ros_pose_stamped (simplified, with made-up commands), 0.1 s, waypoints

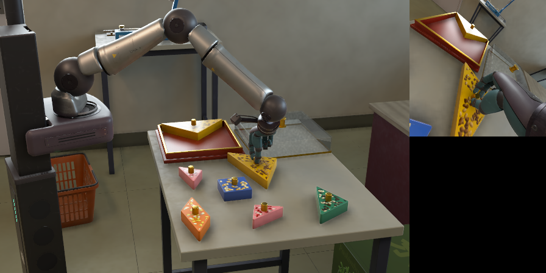R 547 -252 50, 0 0 -100, 34 94 0, 9, tips 16 37 124, 23 62 124, 4 60 121, -10 40 66, -21 39 60. Base. Camera -332 -1574 792, 43 82 -39, 88 -47 0
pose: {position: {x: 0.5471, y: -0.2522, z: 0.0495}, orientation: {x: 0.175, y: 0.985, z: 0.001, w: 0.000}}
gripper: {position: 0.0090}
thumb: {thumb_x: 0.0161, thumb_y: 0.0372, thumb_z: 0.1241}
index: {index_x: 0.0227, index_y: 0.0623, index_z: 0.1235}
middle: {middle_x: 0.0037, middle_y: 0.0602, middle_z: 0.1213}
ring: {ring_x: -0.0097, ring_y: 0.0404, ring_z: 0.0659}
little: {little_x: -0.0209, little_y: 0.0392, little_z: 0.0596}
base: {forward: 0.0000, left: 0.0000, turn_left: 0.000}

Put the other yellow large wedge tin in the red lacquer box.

pose: {position: {x: 0.5471, y: -0.2522, z: 0.0497}, orientation: {x: 0.177, y: 0.984, z: 0.001, w: 0.001}}
gripper: {position: 0.0000}
thumb: {thumb_x: 0.0167, thumb_y: 0.0479, thumb_z: 0.1209}
index: {index_x: 0.0217, index_y: 0.0569, index_z: 0.1218}
middle: {middle_x: 0.0041, middle_y: 0.0556, middle_z: 0.1192}
little: {little_x: -0.0212, little_y: 0.0392, little_z: 0.0589}
base: {forward: -0.0002, left: 0.0006, turn_left: 0.000}
